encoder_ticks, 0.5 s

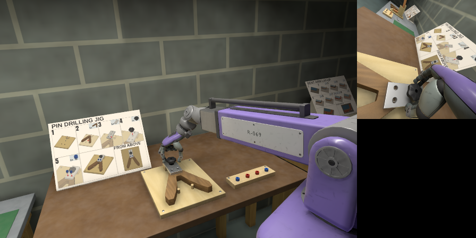R joints 10 84 78 30 -62 -59, 671 -18 83, -1 -2 -100, 77 64 -2, 52, tips 15 14 122, 23 81 123, 6 81 123, -9 32 78, -18 32 70. Torso joints 707. Base. Camera -18 479 541, 74 -60 -31, -64 -76 -7
2163,3000,78,2393,1345,1373,52,15,14,122,23,81,123,6,81,123,-9,32,78,-18,32,70,707,0,0,2048

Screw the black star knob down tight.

2163,3013,201,2421,893,735,50,15,16,122,23,80,123,6,78,123,-9,31,77,-18,32,71,708,0,0,2048
